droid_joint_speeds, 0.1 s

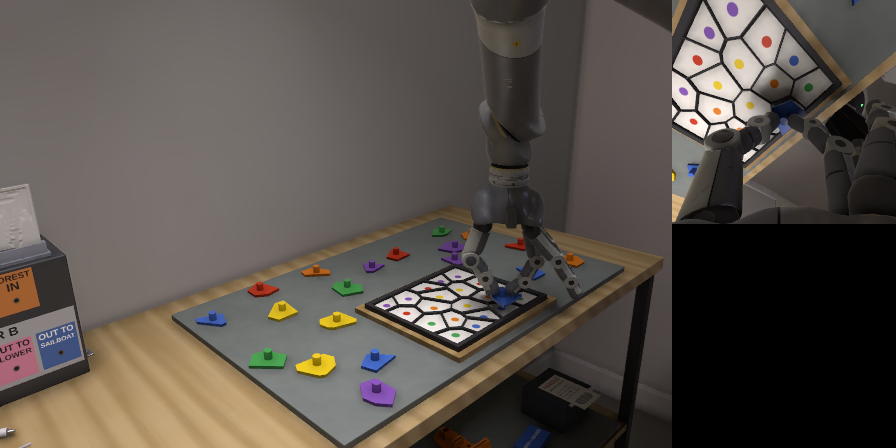R joints -44 58 -63 130 61 59 64, 454 -74 70, 0 0 -100, -88 -47 0, 10, tips 0 -18 176, 30 111 168, 0 15 178, -30 111 167. Torso joints 872. Base. Camera 136 787 487, 58 -75 -32, -80 -60 -4

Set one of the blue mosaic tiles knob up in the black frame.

[-0.02, 0.04, 0.03, 0.03, 0.11, -0.05, 0.02, 1.00, 0.000, 0.000, 0.000, 0.000, 0.000, 0.000, 0.000, 0.000, 0.000, 0.000, 0.000, 0.000, 0.000, 0.000, 0.000, 0.00]
